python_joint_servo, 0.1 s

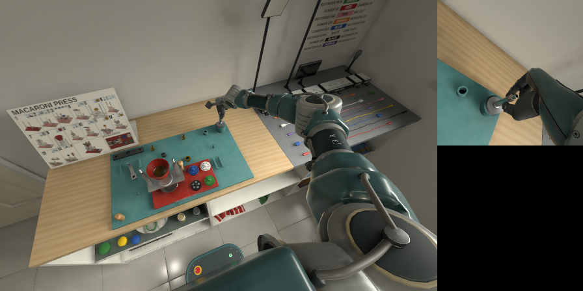R joints 68 40 -93 60 59 -34 38, 703 -263 126, 0 0 -100, 100 0 0, 1, tips 15 35 124, 16 58 126, 7 45 63, -10 41 57, -22 41 52. Torso joints 853. Base. Camera 122 -30 763, 53 -20 -83, -36 -93 0
arm.servo_j([1.185, 0.692, -1.614, 1.047, 1.028, -0.600, 0.670])
arm.gripper.move(0.001)
arm.move_thumb(0.015, 0.035, 0.124)
arm.move_index(0.016, 0.058, 0.126)
arm.move_middle(0.007, 0.045, 0.063)
arm.move_ring(-0.010, 0.041, 0.057)
arm.move_little(-0.022, 0.041, 0.052)
torso.move(0.853)
base.move(0.000, 0.000, 0.000)

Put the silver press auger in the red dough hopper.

arm.servo_j([1.187, 0.693, -1.614, 1.050, 1.028, -0.603, 0.671])
arm.gripper.move(0.000)
arm.move_thumb(0.017, 0.049, 0.119)
arm.move_index(0.018, 0.044, 0.121)
arm.move_ring(-0.010, 0.043, 0.056)
arm.move_little(-0.022, 0.042, 0.051)
